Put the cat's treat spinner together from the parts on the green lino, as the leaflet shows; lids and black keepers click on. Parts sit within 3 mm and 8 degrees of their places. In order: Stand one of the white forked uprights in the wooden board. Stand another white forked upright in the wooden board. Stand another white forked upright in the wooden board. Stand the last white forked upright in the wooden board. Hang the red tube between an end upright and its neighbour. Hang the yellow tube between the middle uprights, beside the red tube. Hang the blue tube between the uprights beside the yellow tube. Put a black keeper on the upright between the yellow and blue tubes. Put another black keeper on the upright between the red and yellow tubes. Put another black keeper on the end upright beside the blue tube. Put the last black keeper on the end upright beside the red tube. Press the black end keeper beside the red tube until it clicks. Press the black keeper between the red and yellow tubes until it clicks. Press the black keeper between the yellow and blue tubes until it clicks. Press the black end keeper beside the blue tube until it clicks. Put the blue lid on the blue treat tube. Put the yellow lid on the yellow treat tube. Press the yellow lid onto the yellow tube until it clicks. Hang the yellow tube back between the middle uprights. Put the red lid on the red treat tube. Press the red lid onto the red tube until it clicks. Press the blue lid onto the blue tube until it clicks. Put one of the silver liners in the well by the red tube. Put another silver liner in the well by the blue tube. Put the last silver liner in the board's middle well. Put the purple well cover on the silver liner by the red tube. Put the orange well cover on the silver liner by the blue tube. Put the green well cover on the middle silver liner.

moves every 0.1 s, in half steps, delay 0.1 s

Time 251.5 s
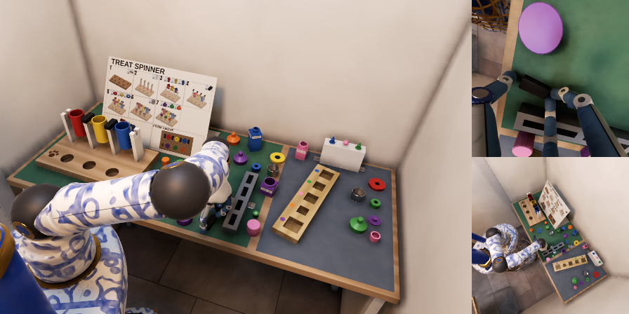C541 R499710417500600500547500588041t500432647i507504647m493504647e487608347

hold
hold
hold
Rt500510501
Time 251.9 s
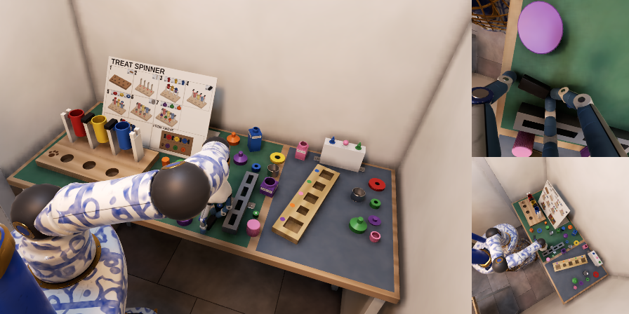C541 R499710417500600500547500588041t500432647i507504647m493504647e487608347

hold
Rt500510501
Rt500510501
Rt500510500
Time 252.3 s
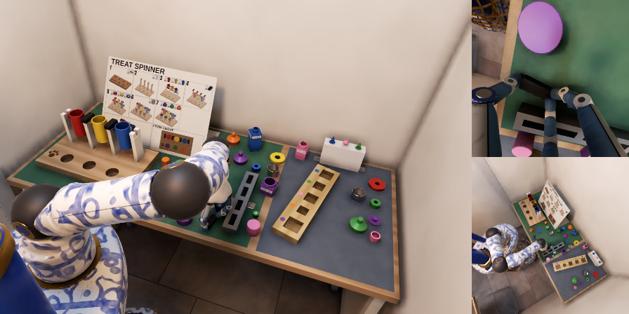C541 R499710417500600500547500588035t500441648i507504647m493504647e487608347

Rt500510500
Rt500511500i499498500
Rt500511499i499496499m501496498
Rt500511499i498494498m501494498
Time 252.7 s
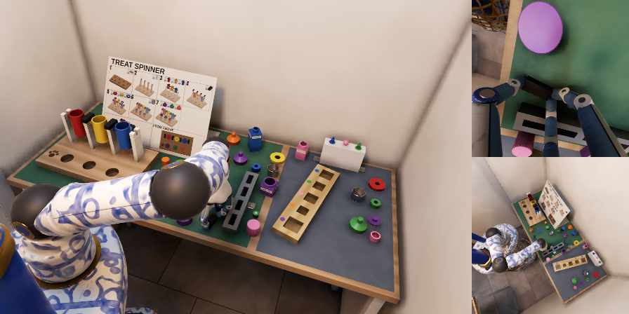C541 R499710417500600500547500588032t500447648i507506647m493506647e487608347

Ri497493497m503493497
hold
hold
hold
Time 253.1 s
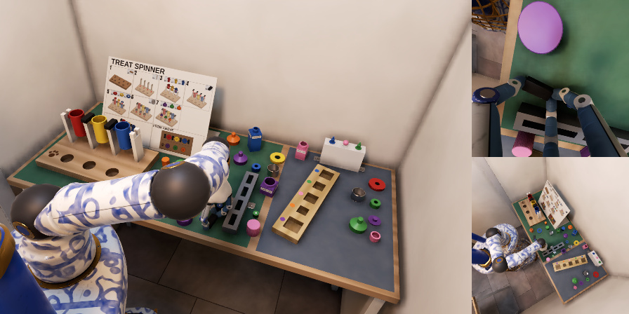C541 R499710417500600500547500588032t500448648i507506647m493506647e487608347

R500482500
R497462505
R491436516500500498500
R484420533499502494500
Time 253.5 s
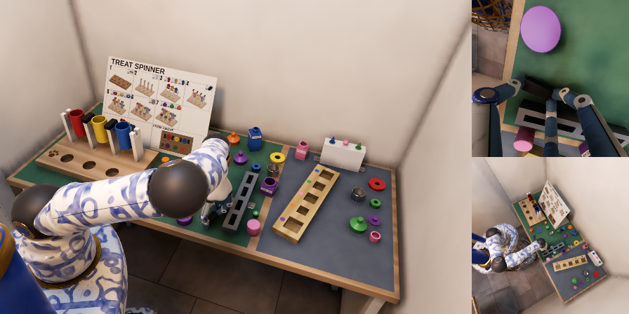C541 R498705418500600500547500588032t500448648i507506647m493506647e484604347

R471412556499504492500
R461412576498506490500e479456556
R456414587498506490500
R456416587498508488500
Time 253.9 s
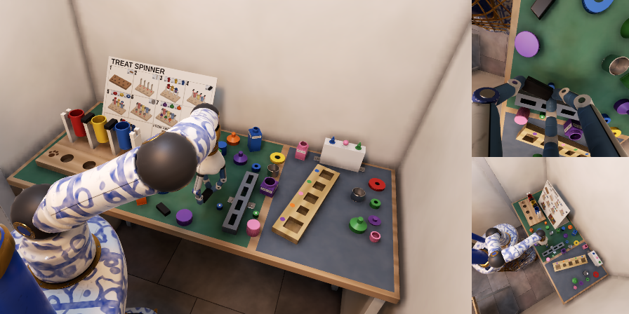C541 R492686430506600499550498587032t500448648i507506647m493506647e480594358

R456418585498506488500
R459422580498506490500
R467436565499504494500
R476454547
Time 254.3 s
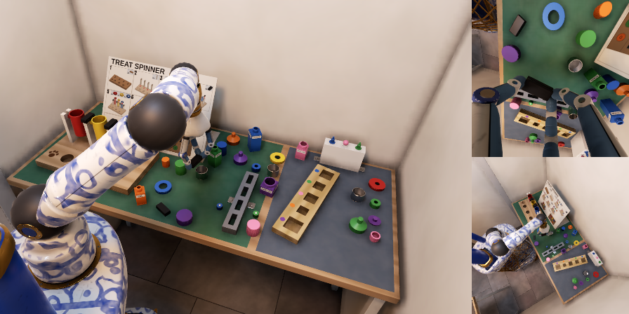C541 R484670447514599496554496584032t500448648i507506647m493506647e474587372

R488476524500500498500
hold
hold
hold
